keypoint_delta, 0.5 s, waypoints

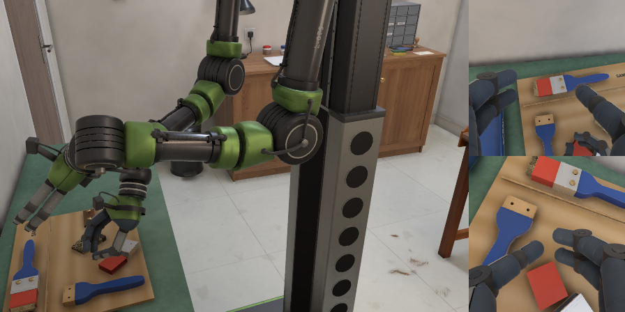R -313 601 731, -61 74 -28, -63 -24 74, 9, tips 0 -12 142, 12 14 144, -12 15 144. L -375 434 651, -70 71 -6, -8 0 100, 61, tips 0 39 146, 12 -39 147, -12 -39 147. Base. Camera 677, 0 45 89, 100 1 0

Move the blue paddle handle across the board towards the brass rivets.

R525520433487498509477486543t500489504i500507503m500507503 L500500498500500504500500496t500500500i500501500m500501500 B500500500
